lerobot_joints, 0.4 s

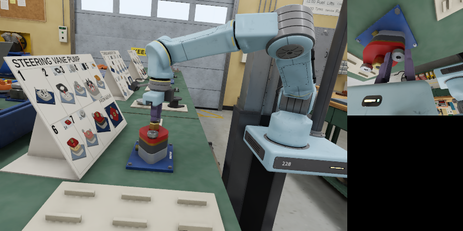R joints 31 60 -75 97 36 87 142, 220 -507 103, 0 0 -100, -96 29 0, 27. Torso joints 527. Camera 906 -478 312, -96 3 -28, 0 100 9
{"j1.pos": 31.2, "j2.pos": 60.5, "j3.pos": -74.7, "j4.pos": 97.0, "j5.pos": 35.7, "j6.pos": 87.3, "j7.pos": 141.5, "grip.pos": 37, "t1.pos": 527.4}

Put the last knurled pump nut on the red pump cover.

{"j1.pos": 31.9, "j2.pos": 59.8, "j3.pos": -73.6, "j4.pos": 97.3, "j5.pos": 35.7, "j6.pos": 85.9, "j7.pos": 138.1, "grip.pos": 58, "t1.pos": 527.3}
